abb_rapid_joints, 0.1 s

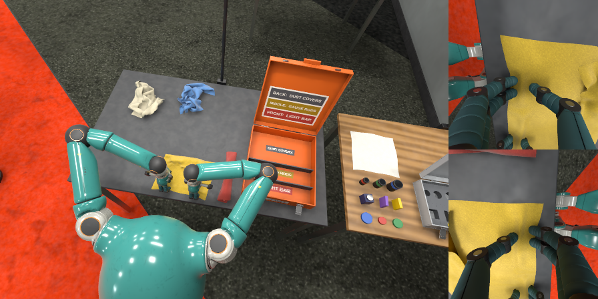R joints 118 56 -72 134 97 -89 -74, 345 -74 17, 0 -1 -100, -100 2 0, 17, tips 0 -17 145, 12 17 147, -12 17 146. L joints 143 58 -100 133 -77 67 98, 354 73 17, 0 -1 -100, 100 -1 0, 18, tips 0 18 145, 12 -17 146, -12 -17 146. Torso joints 321. Base. Camera 21 -215 1124, 46 3 -89, 16 -99 5
T_ROB_R: MoveAbsJ [118.4,56.1,-72.5,134.3,96.9,-89.1,-74.0], vmax, fine, tool0;
T_ROB_R: g_MoveTo 17.1;
T_ROB_R: Set_thumb [0.0,-17.1,145.4];
T_ROB_R: Set_index [11.5,16.8,146.5];
T_ROB_R: Set_middle [-11.5,17.4,146.2];
T_ROB_L: MoveAbsJ [142.6,58.3,-100.4,133.4,-77.2,66.9,98.4], vmax, fine, tool0;
T_ROB_L: g_MoveTo 18.1;
T_ROB_L: Set_thumb [0.0,18.2,145.1];
T_ROB_L: Set_index [11.5,-17.0,145.9];
T_ROB_L: Set_middle [-11.5,-16.9,146.1];
Set_torso [321.0];
Set_base [0.0,0.0,0.0];

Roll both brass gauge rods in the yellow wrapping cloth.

T_ROB_R: MoveAbsJ [118.1,56.1,-72.7,133.8,96.7,-89.0,-74.6], vmax, fine, tool0;
T_ROB_R: g_MoveTo 9.1;
T_ROB_R: Set_thumb [0.0,-12.2,145.4];
T_ROB_R: Set_index [11.5,11.9,146.5];
T_ROB_R: Set_middle [-11.5,13.5,146.2];
T_ROB_L: MoveAbsJ [142.2,58.2,-100.5,132.7,-77.3,66.9,97.9], vmax, fine, tool0;
T_ROB_L: g_MoveTo 11.4;
T_ROB_L: Set_thumb [0.0,14.2,145.6];
T_ROB_L: Set_index [11.5,-13.7,146.4];
T_ROB_L: Set_middle [-11.5,-13.0,146.6];
Set_base [0.2,0.0,0.0];
